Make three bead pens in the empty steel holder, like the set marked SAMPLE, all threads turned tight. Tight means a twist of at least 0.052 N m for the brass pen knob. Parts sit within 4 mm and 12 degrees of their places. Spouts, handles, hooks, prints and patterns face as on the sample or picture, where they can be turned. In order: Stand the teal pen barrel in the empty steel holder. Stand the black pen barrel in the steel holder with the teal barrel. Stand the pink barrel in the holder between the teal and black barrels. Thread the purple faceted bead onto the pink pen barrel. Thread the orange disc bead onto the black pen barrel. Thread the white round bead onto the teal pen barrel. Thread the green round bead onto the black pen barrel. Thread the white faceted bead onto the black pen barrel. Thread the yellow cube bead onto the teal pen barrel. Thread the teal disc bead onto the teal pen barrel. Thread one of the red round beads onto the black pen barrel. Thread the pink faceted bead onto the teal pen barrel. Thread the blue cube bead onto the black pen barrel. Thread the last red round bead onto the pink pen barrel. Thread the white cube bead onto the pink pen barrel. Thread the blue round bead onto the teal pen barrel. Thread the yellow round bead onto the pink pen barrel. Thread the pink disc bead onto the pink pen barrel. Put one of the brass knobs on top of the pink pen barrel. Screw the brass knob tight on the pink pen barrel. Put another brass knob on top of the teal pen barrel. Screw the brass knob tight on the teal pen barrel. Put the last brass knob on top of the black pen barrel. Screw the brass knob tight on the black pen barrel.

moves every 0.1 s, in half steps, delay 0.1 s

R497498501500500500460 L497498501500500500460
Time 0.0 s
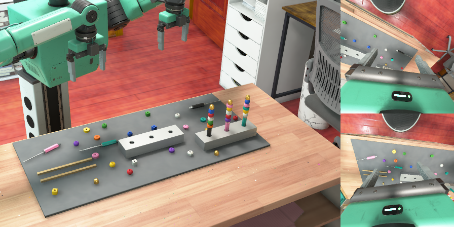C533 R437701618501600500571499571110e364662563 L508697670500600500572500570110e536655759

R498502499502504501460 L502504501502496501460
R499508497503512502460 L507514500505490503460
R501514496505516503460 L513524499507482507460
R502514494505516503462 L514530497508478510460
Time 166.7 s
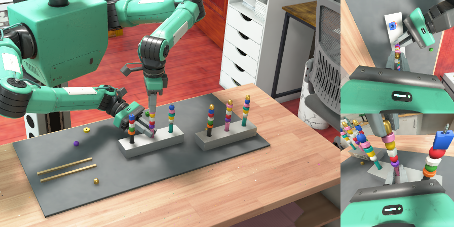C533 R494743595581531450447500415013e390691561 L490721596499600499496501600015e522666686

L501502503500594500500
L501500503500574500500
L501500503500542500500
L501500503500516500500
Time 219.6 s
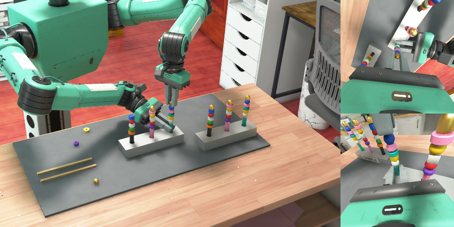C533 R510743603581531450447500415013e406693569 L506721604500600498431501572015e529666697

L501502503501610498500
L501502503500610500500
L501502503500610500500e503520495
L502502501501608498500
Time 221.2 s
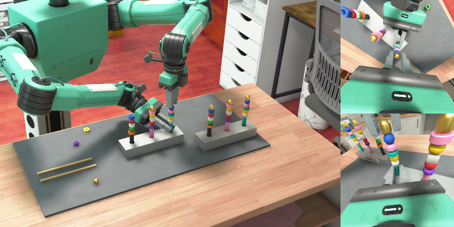C533 R510743603581530450447501415013e406693568 L507721604499600500543501590022e530671695

L499496502498392499500
L499496502499392502500e494482501
L497496501499394502500
L499498502500392500500
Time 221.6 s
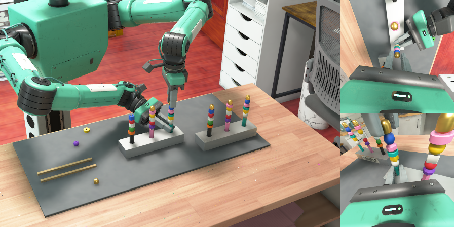C533 R510743603581530450447501415013e406693568 L507721604499600498466501594022e529668697

L497498501500392500500
L499498502500394500500e491480499
L499498502500394500500
L499498502498394499500
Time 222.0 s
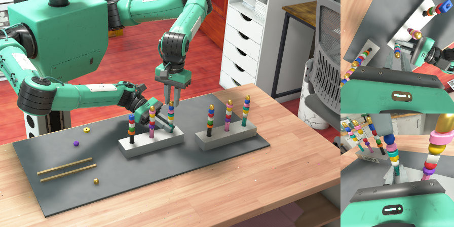C533 R510743603581530450447501415013e406693568 L507721604500600498409501541022e528664697

L499498502500392500500
L498498503499392502500
L497498501500392500500e485478494
L498500503500394500500
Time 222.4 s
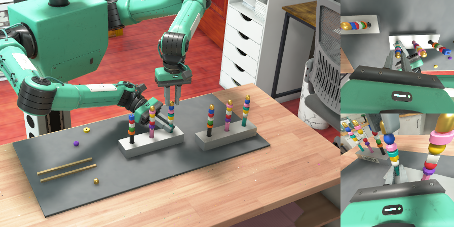C533 R510743603581530450447501415013e406693568 L507721604501600498407500464022e526659697

L497498501498394499500
L499498502500392500500
L497496501500392500500e481476492
L496498502500392500500
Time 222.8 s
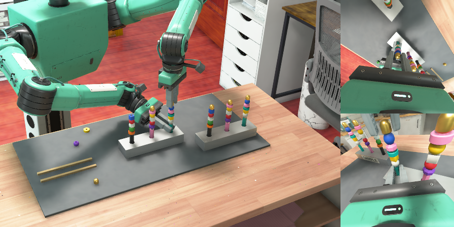C533 R510743603581530450447501415013e406693568 L507721604501600499461500408022e523654697

L496498502500396500497
L499500502500410500500
L499498502500430500500
L498498503500460500500
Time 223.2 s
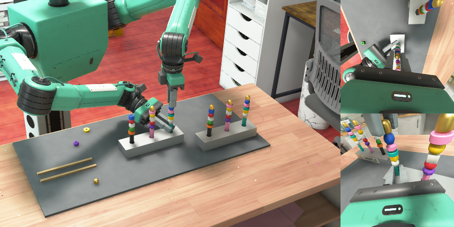C533 R510743603581530450447501415013e406693568 L507721604501600500534500406019e519649696

hold
L497498501
L497498501500500500497
hold
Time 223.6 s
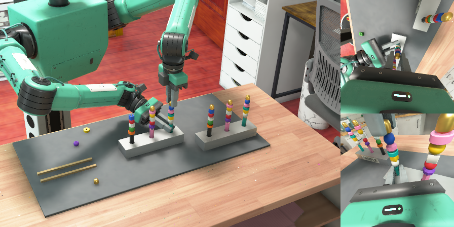C533 R510743603581530450447501415013e406693568 L507721604501600501550500414019e519648696

L498498503500500500497
hold
hold
hold
L499498502500528500500e501508496
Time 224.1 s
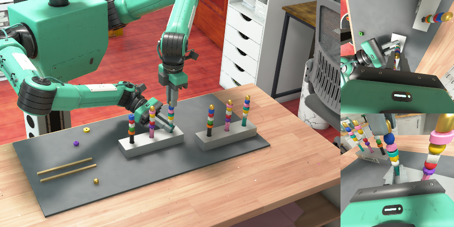C533 R510743603581530450447500415013e406693568 L507721604501600500551500414015e519647696

L499500502500558500500
L499500502500584500500
L499500502500600500500
L499500502501606498500
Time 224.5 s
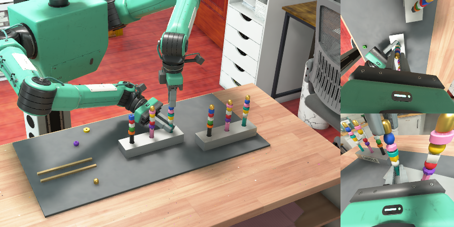C533 R510743603581530450447500415013e406694568 L507721604501600500506500400016e520650696

L498502503501606498500
L496502502500608500500e515528496
L498502503500608500500
L498502503500608500500
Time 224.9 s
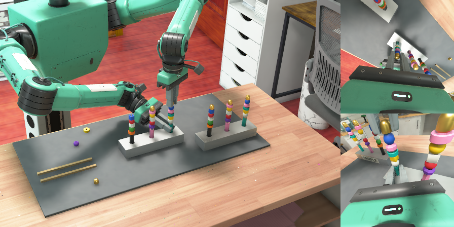C533 R510743603581530449447500415013e406694569 L507721604501600498433500426016e524655697

L498502503501608498500
L499502502501608498500
L499502502501608498500e508524496
L501502503501608498500
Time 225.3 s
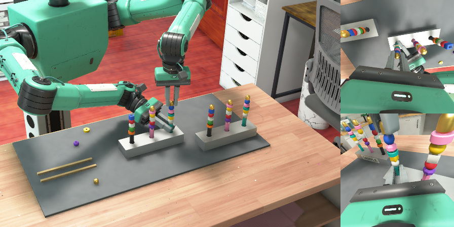C533 R510743603581530450447500415013e406693569 L507721604501600498400501496016e527661697

L501500503500608500500
L501500503502608501500
L499500502501608498500
L499500502501608498500e503518492
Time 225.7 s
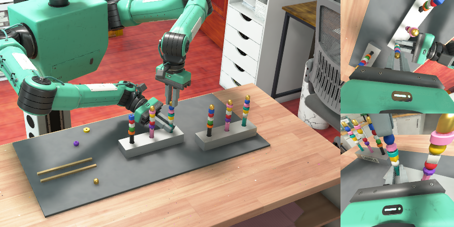C533 R510743603581531449447500415013e406693569 L507721604499600498428501569016e529666697

L497500501500608500500
L497500501500608500500
L499500502500608500500
L499500502501608498500
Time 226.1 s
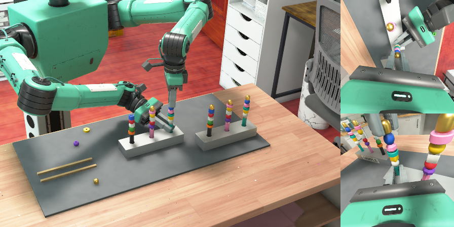C533 R510743603581530450447501415013e406693568 L507721604499600499499501600015e530670696

L496500502501606498500e498512492
L496500502500592500500
L496500502500570500500
L498500503500540500500
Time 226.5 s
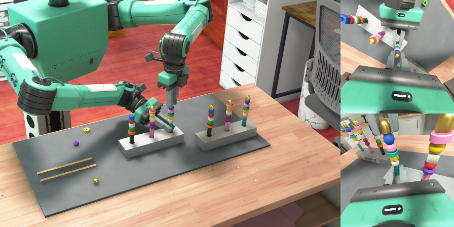C533 R510743603581530449447500415013e406694569 L507721604499600499565501576016e530672696

hold
hold
hold
L498500503501500498493
L498500503501504498500
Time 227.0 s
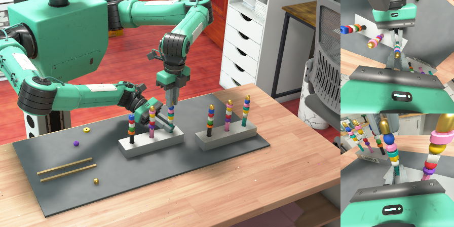C533 R510743603581530449447500415013e406693569 L507721604499600500573501568015e531673695

L498500503500522500500
L498500503500546500500
L498500503501568498500
L498500503501580498500
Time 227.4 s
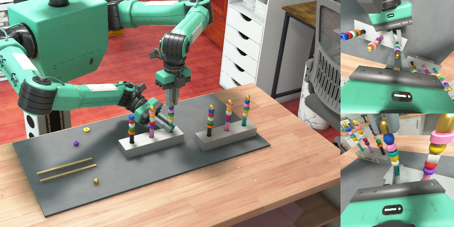C533 R510743603581530449447500415013e406693569 L507721604499600500583501555014e531674695

L498500503501574498500
L499500504500560500500
L499500504500536500500
hold
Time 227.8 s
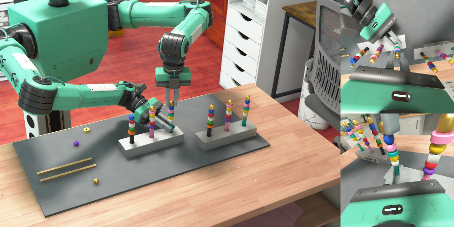C533 R510743603581530449447499415013e407693569 L507721604500600500600500507015e531676695

hold
R497498501503498499514 L499500502503496499500
L499500502502490501500
R497498501 L498500503500486500500
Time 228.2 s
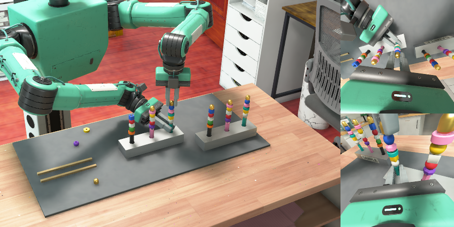C533 R510743603581530449447499415017e406693569 L507721604499600500600501502015e531676694

R499498502501500498500 L498500503500488500511
L499500502500492500500
hold
hold
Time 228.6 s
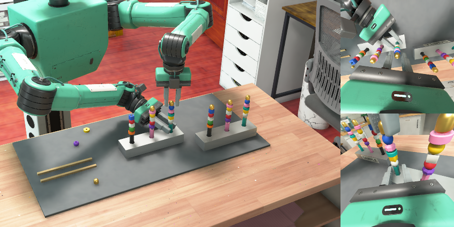C533 R510743603581530450447500415027e406693568 L507721604499600500599501510025e531676695

R496498502 L498494503
R486494510 L498482503e495488497
R473488518500500500505 L498470506500498500500
R452478530 L504464522500488500500
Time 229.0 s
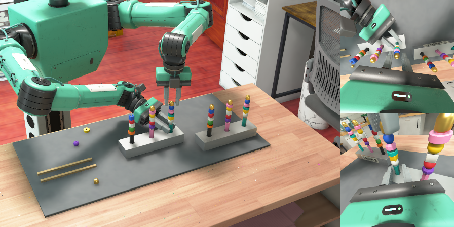C533 R509743604581530450447500415027e406693568 L507720604499600501599501511025e531675695

R431472540e488482496 L509466543500476500511
R416470537502500504500 L516476557500468500500
R409474522506500512500 L519488564500464500500
R410482489512500521500 L519494564500464500500
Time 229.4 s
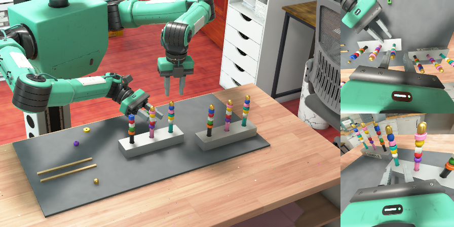C533 R496738611581531450447500415032e402690567 L509714612499600500597501526036e533672702

R414492462517500529500 L517496563500464500500e522492559
R414496448518502530500 L515494562500464500500
R414496448520502531500 L516494565500464500500
R418496450520500531500 L518496566502464501500
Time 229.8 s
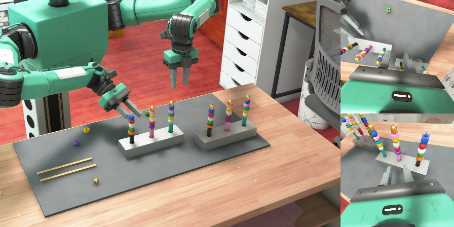C533 R477736605573551454447500415032e382682560 L514713625499600500586501551036e538670716

R420496450520500531500 L519494564502464501500
R427500444517500531500 L519494564500464500500
R435502440517500531500 L518494566500462500500
R450508436520500531500 L518496566500462500500
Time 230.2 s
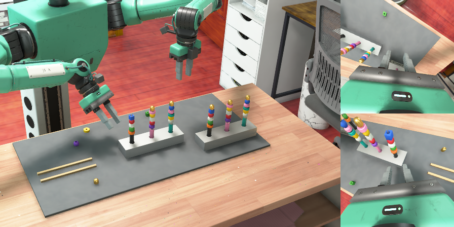C533 R460736593559572463447500415032e356676558 L518712639499600500569501572036e542671729

R463512431520500531500 L519496564500464500500
R479518422519500533500 L519496564500464500500e501498562
R491522418519500533500 L518496561502466501500
R495524416517500531500 L516496555502470501500
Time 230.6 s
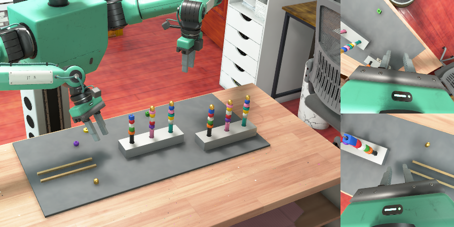C533 R452739578541588475448501415032e344675559 L522711653499600499546501589036e543671744

R497526417518500530500e529500496 L512496545500476500500
R498526416518502530500 L507496532500482500500
R497522420517500529500 L504496519500488500500
R496520429515500525500 L502498511
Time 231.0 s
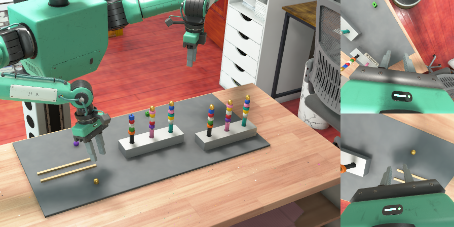C533 R452744559520597489447501415032e349676559 L525711662499600499529501596036e543672754

R497514444511500520500 L500498507500498500500
R496508463507500515500
R498504479503500509500
R498500489501500506500
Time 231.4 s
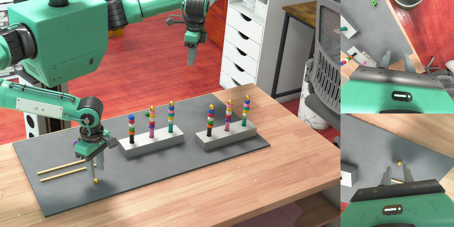C533 R451748547504600499447501415032e357678558 L526711663499600499526501597036e543672755

R499498494
R498498499500500500500
hold
hold
